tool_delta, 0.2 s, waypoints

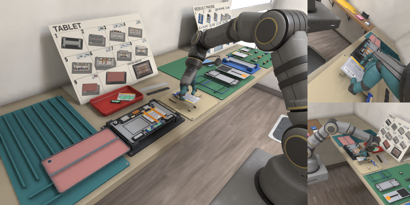R 149 411 633, 13 99 -10, -70 2 -71, 29, tips 14 12 92, 13 69 92, 5 38 53. Base. Camera 1303, 2 57 82, 100 -4 0

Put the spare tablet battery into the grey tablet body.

R497523488494497533485t500514496i502485495m500500500 B500500500
